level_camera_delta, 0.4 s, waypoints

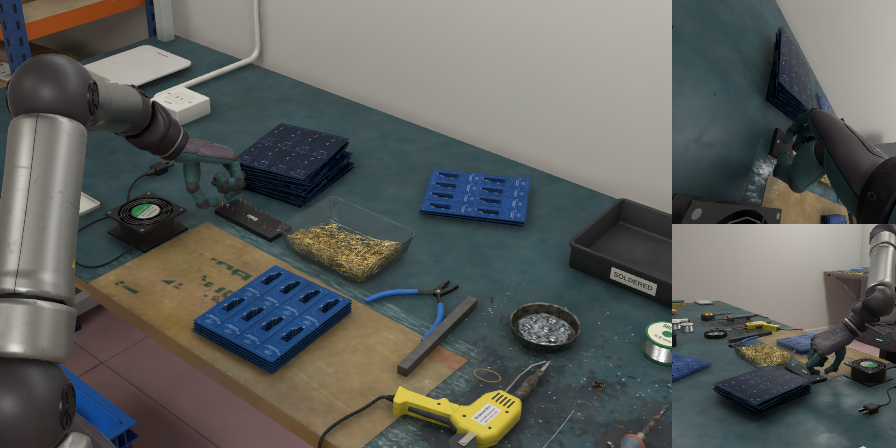R -189 804 1354, 26 94 -22, 77 -6 64, 4, tips 18 33 107, 18 61 108, 6 43 74, -10 40 66, -22 39 60. Base. Camera 821, 0 53 85, 100 1 0

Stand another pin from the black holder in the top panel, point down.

R500500500500500500496t500505500i501493500m500500500r500500500l500500500 B500500500
